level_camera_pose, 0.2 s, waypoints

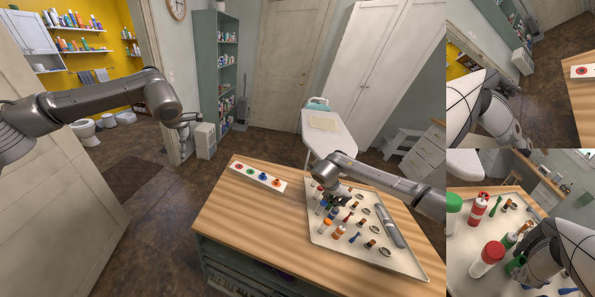R 505 612 432, 1 100 0, 100 -1 -6, 18, tips 16 33 134, 26 66 135, 6 68 135, -11 43 68. L -143 324 484, 0 100 0, 8 0 -100, 104, tips 9 10 133, 25 -112 135, 6 -113 135, -11 -113 131. Base. Camera 661, 0 57 82, 100 0 0
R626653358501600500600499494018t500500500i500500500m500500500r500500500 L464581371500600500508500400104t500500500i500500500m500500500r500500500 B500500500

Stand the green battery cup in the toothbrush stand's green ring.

R626648358501600500600499494003t501509497i499495498m500495498r500500497
